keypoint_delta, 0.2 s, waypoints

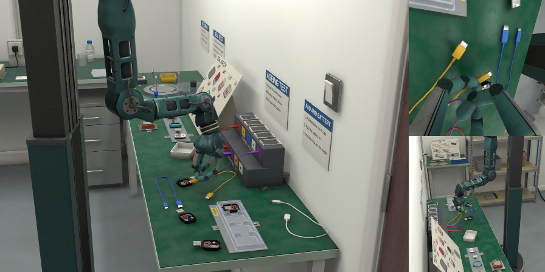R -15 733 1570, -31 94 -12, -92 -26 29, 7, tips 0 -7 146, -18 -11 98, -6 4 147. Base. Camera 775, 0 35 94, 100 -1 0

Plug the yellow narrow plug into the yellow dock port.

R501489500495499500503501498t500512492i500500501m514492489 B500500500
